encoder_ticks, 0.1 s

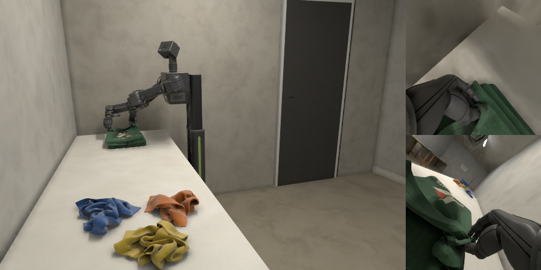R joints 43 34 -46 61 114 -68 -87, 557 -159 895, 4 41 -91, 10 91 41, 12, tips 13 27 104, 17 52 105, 3 52 105, -11 52 102, -23 54 92. L joints 71 -15 -101 73 74 -76 5, 355 -166 887, -4 56 -83, -6 83 56, 14, tips 12 -25 105, 18 -51 105, 3 -52 105, -10 -52 102, -23 -52 92. Torso joints 792. Base. Camera 459 2171 1372, -27 -93 -24, -96 28 -2
2540,2440,1527,2745,3340,1269,1060,12,13,27,104,17,52,105,3,52,105,-11,52,102,-23,54,92,2856,1878,896,2874,2885,1186,2106,14,12,-25,105,18,-51,105,3,-52,105,-10,-52,102,-23,-52,92,792,0,0,2048

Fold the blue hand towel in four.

2545,2446,1522,2751,3332,1269,1069,21,13,21,104,17,57,105,3,57,105,-11,57,102,-23,59,92,2850,1884,905,2878,2880,1196,2103,20,12,-22,105,18,-57,105,3,-57,105,-10,-57,102,-23,-59,92,792,0,0,2048
